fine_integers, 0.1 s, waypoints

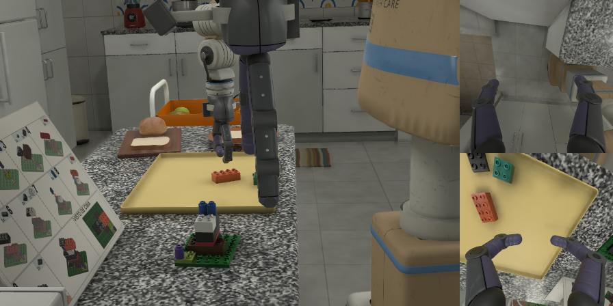R 333 -417 89, 0 1 -100, -17 99 1, 43, tips 0 -30 130, 0 30 131. L 334 424 324, 0 0 -100, 0 -100 0, 126, tips 0 75 146, 0 -74 147. Base. Camera 383 944 473, -5 -96 -26, -100 6 -4
33289,-41687,8917,-2612,31298,157,4332,0,-3026,13012,0,2966,13074,33419,42378,32372,31392,-13,-35,12610,0,7452,14604,0,-7406,14654,0,0,0

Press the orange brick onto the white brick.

32197,-47264,7782,-2838,31280,65,4268,0,-3020,13013,0,2975,13065,33419,42410,32364,31395,-14,-17,12610,0,7452,14604,0,-7406,14654,3,61,2
